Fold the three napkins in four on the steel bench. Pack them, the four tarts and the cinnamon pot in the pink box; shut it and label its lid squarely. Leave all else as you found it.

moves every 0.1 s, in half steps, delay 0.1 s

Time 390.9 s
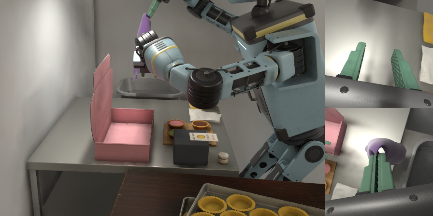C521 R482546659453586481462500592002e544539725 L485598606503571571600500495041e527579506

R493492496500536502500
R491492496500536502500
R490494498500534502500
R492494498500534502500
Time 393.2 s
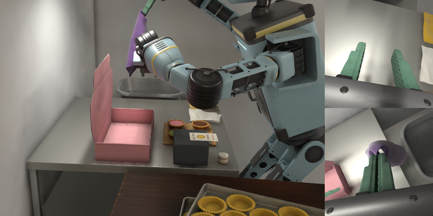C521 R478543657450585516530500595002e541526710 L485598606503571571600500495041e527579506

L512492511504488501500
L515490516506482501500
L518490520508476502500
L520488523509474504500
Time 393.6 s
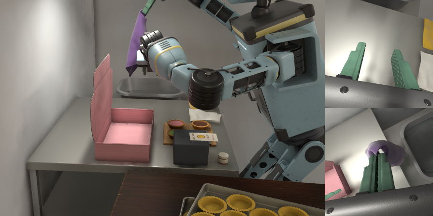C521 R478543657450585516530500595002e541526710 L488596609495568573600501506041e528580504

L519486525511472505497
L519486527512470503497e504492493
L518486529512468503500
L516486530512468503500
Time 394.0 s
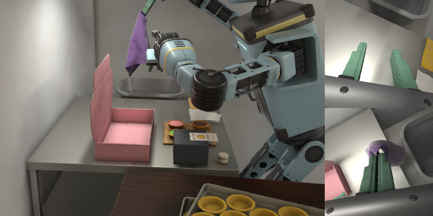C521 R478543657450585516530500595002e541525710 L492593614478562575596502527038e529578502

L514488530512468503500
L508492528512468503500
L504494528511470505500
L500496529509470506500
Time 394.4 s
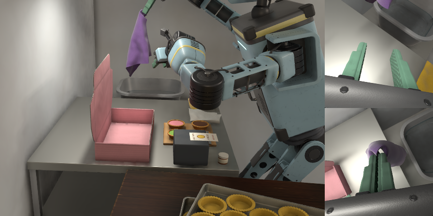C521 R478543657450585516530500595002e541525710 L495591621459555573587500549038e526581508

L496498528508468508500
L494498529508468510500
L494496529508466510500
L496496530508464510500
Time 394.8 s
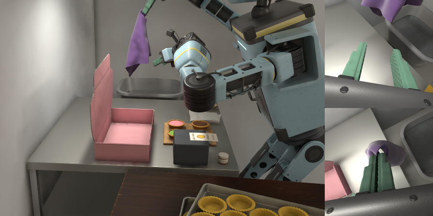C521 R478543657450585516530500595002e541525710 L494590627440548564573502568038e523587520

L496496530508464510500e481514578
L496498530506466510500e485510577
L496496530506470510500e490508576
L498498528507472508500
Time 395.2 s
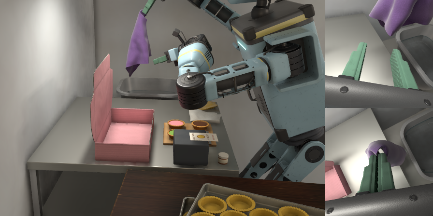C521 R478543657450585516530500595002e541526710 L493589633424541550556502583038e520589532

L499500524505476505500
L499498522503484505500
L500500520501490504500
L494504517
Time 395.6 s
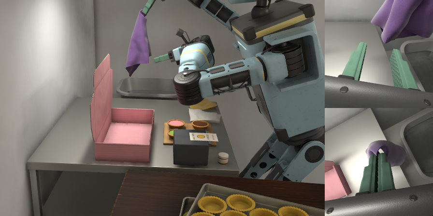C521 R478543657450585516530500595002e541526710 L493589639414535537540500592038e519591547

L484506515
L472510514
L464514515
L460516514e500498502
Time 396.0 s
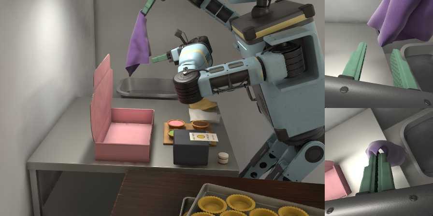C521 R478543657450585516530500595002e541526710 L489591642413534536539501592038e520592549

L461514512e498496500
L467512509e500498500
L476510507
hold
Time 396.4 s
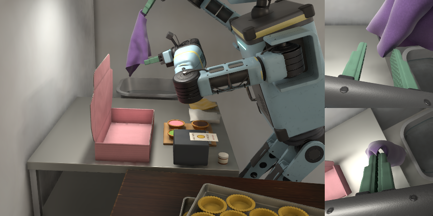C521 R478543657450585516530500595002e541525710 L481594645413534536539501592038e520591550

hold
L500500500
hold
hold
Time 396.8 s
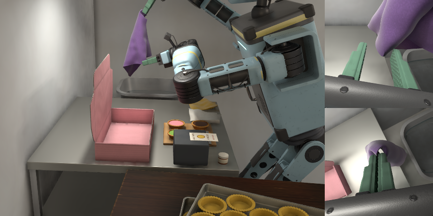C521 R478543657450585516530500595002e541526710 L480594645413534536539501592038e520591550

hold
hold
hold
hold
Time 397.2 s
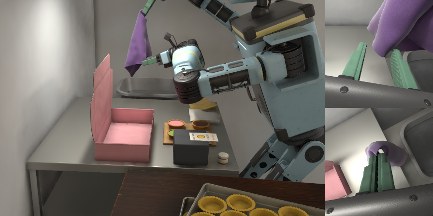C521 R478543657450585516530500595002e541525710 L480594645413534536539501592038e520591550

hold
hold
hold
hold
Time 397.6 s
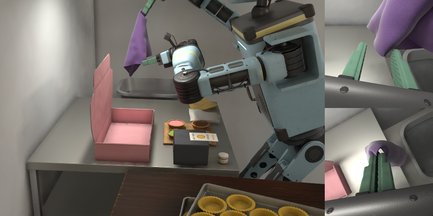C521 R478543657450585516530500595002e541525710 L480594645413534536539501592038e520591550

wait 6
L500500500502500500504
L504498499502508500500
L511498496500516500505
L513498495500520500500
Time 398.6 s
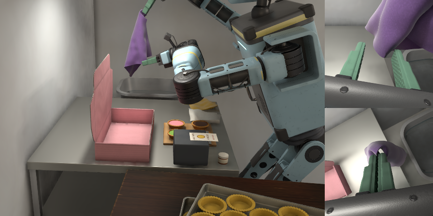C521 R478543657450585516530500595002e541526710 L480594645414534539541500591042e520592548

L515498497500524498504
L515498499500526498500
L510498500500526500500e499488459
L505500503500524500500
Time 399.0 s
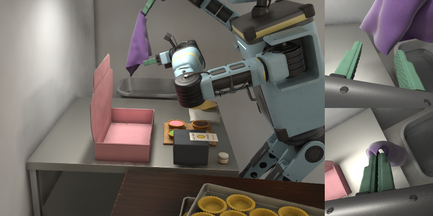C521 R478543657450585516530500595002e541525710 L483593644422534553556500583050e520591540

L501500506500522500500
L496500509500522500500
L492502510500522500500
L491502512500520500500
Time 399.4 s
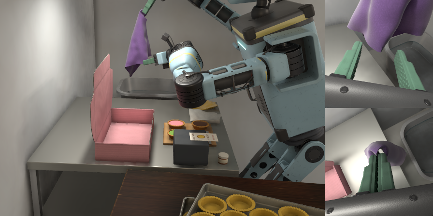C521 R478543657450585516530500595002e541526710 L484593646432534565569500572050e520589534

L492502510500518500500
L494502509500514500500
L495502505500510500500
hold
